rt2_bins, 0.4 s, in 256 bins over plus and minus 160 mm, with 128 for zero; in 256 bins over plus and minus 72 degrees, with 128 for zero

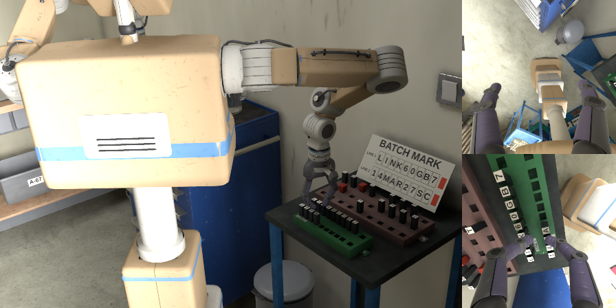R 182 -424 88, 0 0 -100, -40 92 0, 19, tips 0 -18 146, 0 18 147. L 397 99 388, 0 0 -100, 0 -100 0, 126, tips 0 75 146, 0 -74 147. Base. Camera -1059 -342 859, 89 11 -44, 9 -99 -8

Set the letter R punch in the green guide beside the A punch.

0 162 108 128 128 129 70 216 128 128 128 128 128 128 128 128 128 128 128 128 0 128 128 128 128 128 128 128 128 128
